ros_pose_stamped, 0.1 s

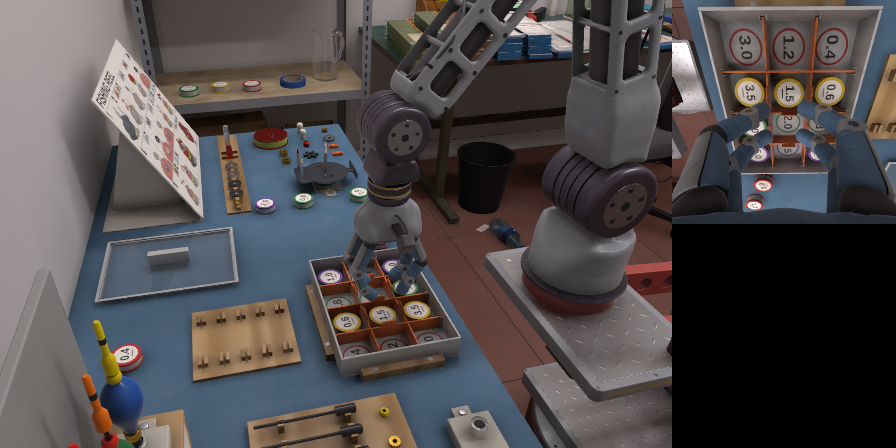R 679 26 63, 1 0 -100, 100 1 1, 29, tips 18 -22 146, 18 23 147, -18 22 147, -18 -22 146. Camera 903 634 583, -20 -82 -54, -97 24 0
pose: {position: {x: 0.6794, y: 0.0264, z: 0.0631}, orientation: {x: 0.704, y: 0.710, z: 0.004, w: 0.000}}
gripper: {position: 0.0292}
thumb: {thumb_x: 0.0182, thumb_y: -0.0222, thumb_z: 0.1462}
index: {index_x: 0.0184, index_y: 0.0230, index_z: 0.1468}
middle: {middle_x: -0.0184, middle_y: 0.0221, middle_z: 0.1466}
ring: {ring_x: -0.0184, ring_y: -0.0222, ring_z: 0.1462}

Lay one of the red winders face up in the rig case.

pose: {position: {x: 0.6630, y: -0.0272, z: 0.0621}, orientation: {x: 0.696, y: 0.718, z: -0.002, w: -0.001}}
gripper: {position: 0.0296}
thumb: {thumb_x: 0.0182, thumb_y: -0.0220, thumb_z: 0.1461}
index: {index_x: 0.0184, index_y: 0.0234, index_z: 0.1466}
middle: {middle_x: -0.0184, middle_y: 0.0229, middle_z: 0.1465}
ring: {ring_x: -0.0184, ring_y: -0.0231, ring_z: 0.1461}
